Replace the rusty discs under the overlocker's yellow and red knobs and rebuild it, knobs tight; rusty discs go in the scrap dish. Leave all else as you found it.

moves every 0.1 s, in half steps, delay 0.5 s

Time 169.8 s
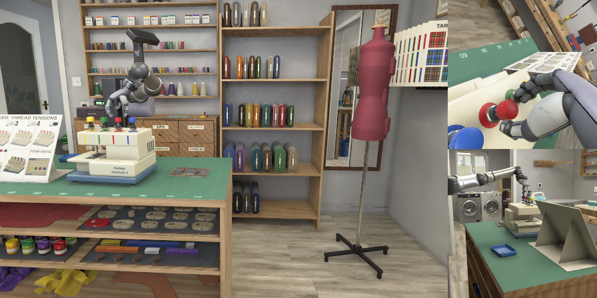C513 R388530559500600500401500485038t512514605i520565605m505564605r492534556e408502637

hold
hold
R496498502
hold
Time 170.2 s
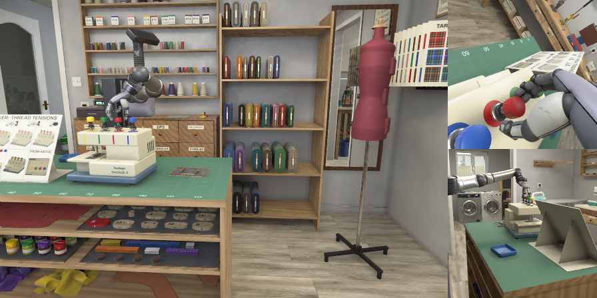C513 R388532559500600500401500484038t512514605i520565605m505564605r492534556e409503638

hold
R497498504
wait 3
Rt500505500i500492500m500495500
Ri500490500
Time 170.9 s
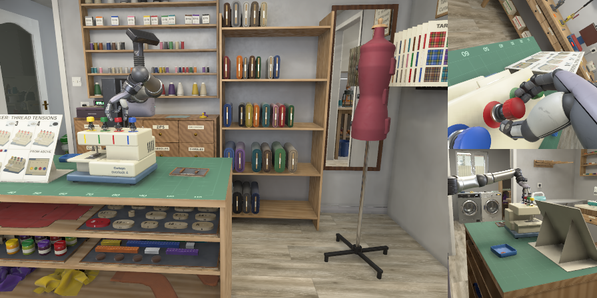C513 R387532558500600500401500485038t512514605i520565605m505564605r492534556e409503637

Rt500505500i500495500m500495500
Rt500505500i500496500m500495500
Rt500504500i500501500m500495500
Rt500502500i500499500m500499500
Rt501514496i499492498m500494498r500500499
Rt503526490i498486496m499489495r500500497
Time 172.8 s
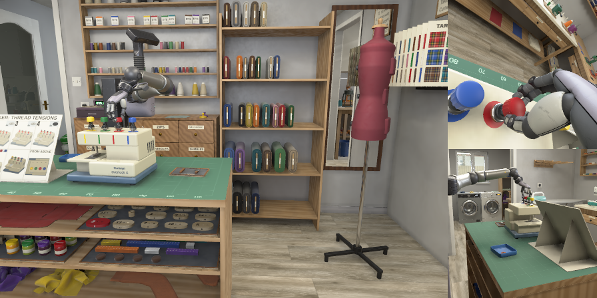C513 R387533558501600501445501416020t512523604i520556605m505555604r492534550e421498650

R499496503497372499500t502520493
R501496502497372499500
R501496502497374499500t502519493i498489497m501492497e390540431
R499496503498384501500
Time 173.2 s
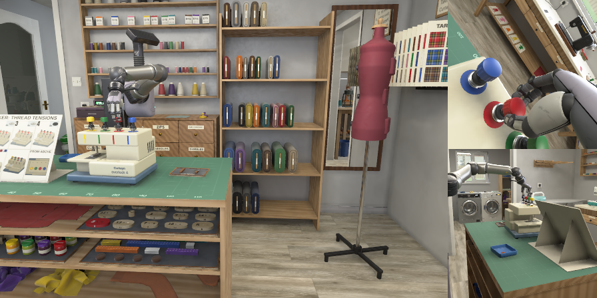C513 R387533559500600501515501401019t512524604i521556605m504555604r492535548e412482648

R499498503500402500500t501519494i498490497
R500498504500430500500t500510498i499494499m500496499
R501498506500460500500t499500500i500499500m499500500
Rt500499500i500501500m499501500
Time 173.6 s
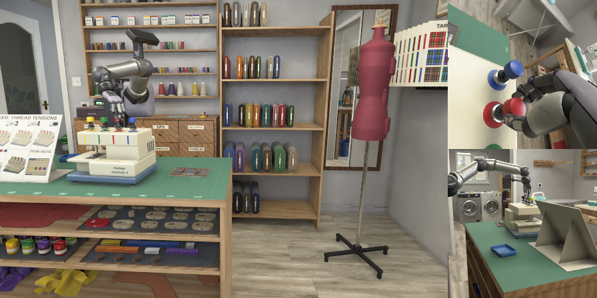C513 R387533558500600501578500437019t513523604i521555605m504555604r492536547e395478638

R500498504t500497500i500502500m500503500
Rt500497500i500503500m500504500
Rt500494500i500506500m500506500r500499502
Ri499505500m500505500r500499504
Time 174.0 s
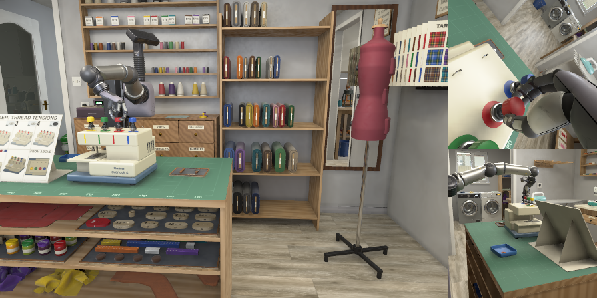C513 R387532558500600500600500492020t513523604i521556605m505555605r492536547e379488629

Rm501503500r500499506
hold
Rr500499504
R500498504500506500500
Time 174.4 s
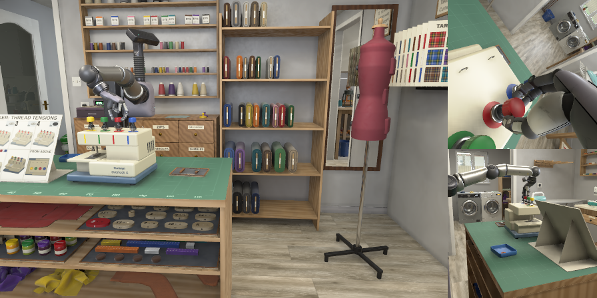C513 R387532558500600500600500500026t513520604i521559606m504558605r492536547e376490628

R500498504500518500500r500500502
R502498504500544500500
R502498504500578500500e583442542
R502498504498606501500
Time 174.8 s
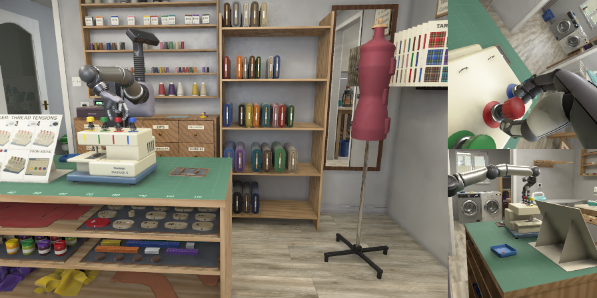C513 R387532558500600500600500499035t513515604i520563606m505563605r492534552e376490628

R501498506499620503500e612454563
R501498506501626502500
R500498504500630500500
R499498503500630500500e606522560
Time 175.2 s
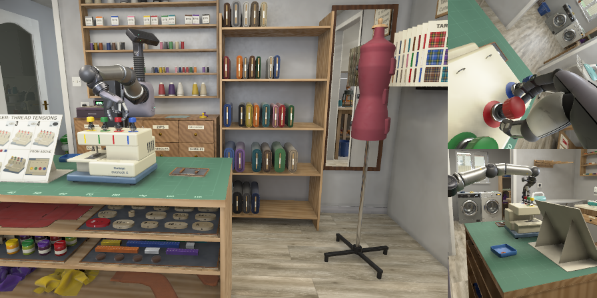C513 R387532558500600500599500490036t513515604i520563606m505563605r492534555e379487630

R499500503500630500500
R501500502500630500500e592572542
R501500502498630501500
R501498502498630501500e554600513
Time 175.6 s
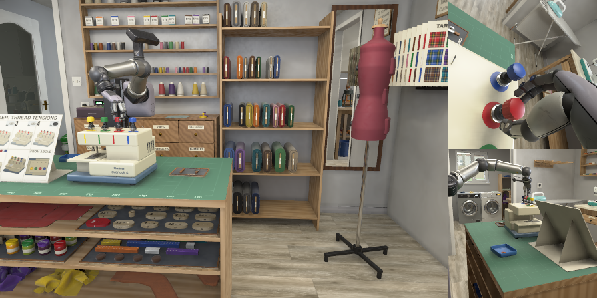C513 R387532558500600500573500432036t513515604i520563606m505563605r492534555e397478640

R501498502498630501500
R500498500498632501500e497594468
R498498501498632501500
R496498502498624501500t500505500i500494500m500495500
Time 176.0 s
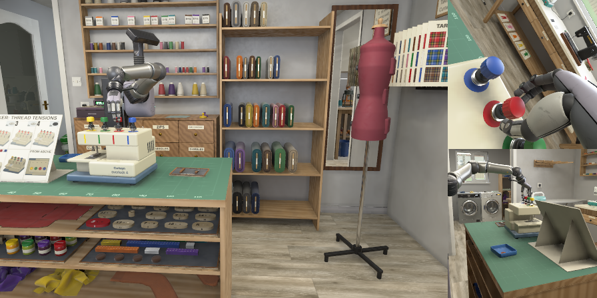C513 R387532559500600501506501400036t513515604i520563606m505563605r492534555e414483649

R496498502498606501500
R496496505498578501500i500494500m500495500
R497498504498546501500t499504500i500495500m500495500
Rt499504500i500497500
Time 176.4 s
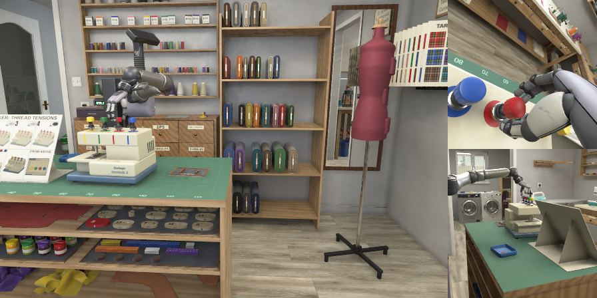C513 R387532559501600501436501423036t513515604i520563606m505563605r492534555e421499649

Rt500504500
Rt501511497i499494498m500496498r500500499
Rt502522493i498487496m499490496r500500497
R499498503500496500500t503525490i498486495m499488494
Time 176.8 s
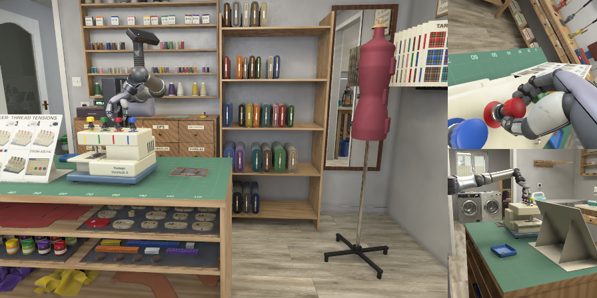C513 R387532558500600500403500476026t513519604i520558606m505558605r492534555e411503640

R499496503500478500500t503523491m500488495r500500498e518508513
R500496504500456500500t502523492i498487496r500500498
R500496504499424498500t502522492m500489496r500500498
R500496504500398500500t501520494i498489497m499490497r500500498e560486559
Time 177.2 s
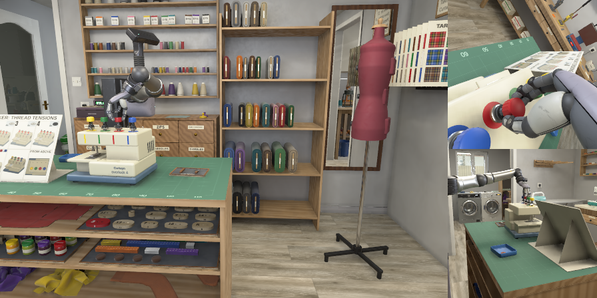C513 R387532558500600500401500485021t513522605i520555606m505556605r492534555e409503638

R500496504498382501500t501516495i498490497m499492497r500500498
R500496504498376501500t501513497i498492498m500493498r500500498e528442544
R499496503498374501500t500509497i499493498m500495498r500500498
R497498504498374501500t500507499i499494499m500496499r500501498e473404509
